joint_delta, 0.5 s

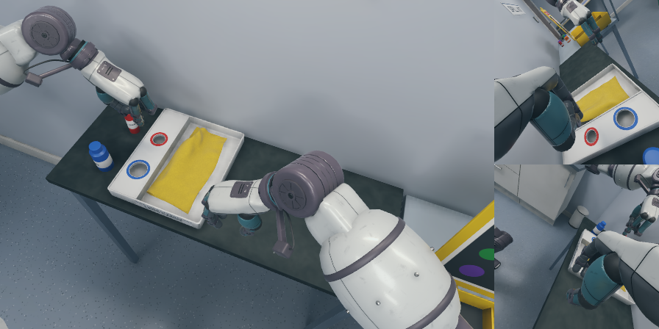R joints 118 60 -70 125 112 -70 -30, 556 -120 133, 1 0 -100, -6 100 0, 37, tips 21 29 153, 30 87 154, 6 87 154. L joints 116 63 -66 109 113 -68 -43, 690 204 157, 12 -11 -99, -10 99 -12, 0, tips 30 -54 100, 26 -59 153, 8 -55 93. Torso joints 272. Base. Camera 314 -240 777, 51 20 -84, 43 -90 4

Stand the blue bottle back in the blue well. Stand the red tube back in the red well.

R500500500500501500500499t500500500i500500500m500500500 L535457484363528350439500t500499500i500499500m500500501 B500500500
